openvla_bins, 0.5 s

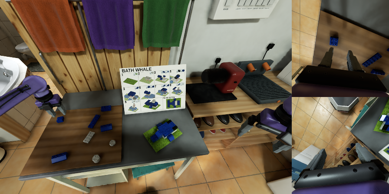R 398 151 413, 0 72 70, -83 -39 40, 94. L -504 94 676, 0 72 69, 96 -21 21, 44. Base. Camera 634, 0 -71 -70

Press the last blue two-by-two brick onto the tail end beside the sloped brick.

128 128 128 128 128 128 255 117 142 145 129 127 126 120 128 128 128
